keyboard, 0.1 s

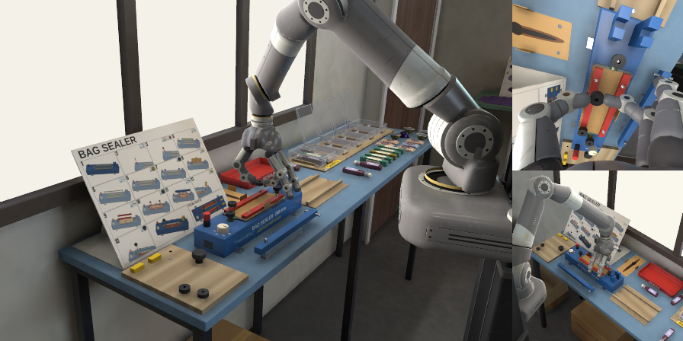R 25 505 1289, 0 100 0, 92 0 -39, 20, tips 0 -24 158, 30 102 173, 0 19 160, -30 102 173. Base. Camera 595, 1 34 94, 100 -3 0

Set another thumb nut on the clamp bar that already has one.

> d1 f6 w3 x14 index 0 2 -1 ring 0 2 -1
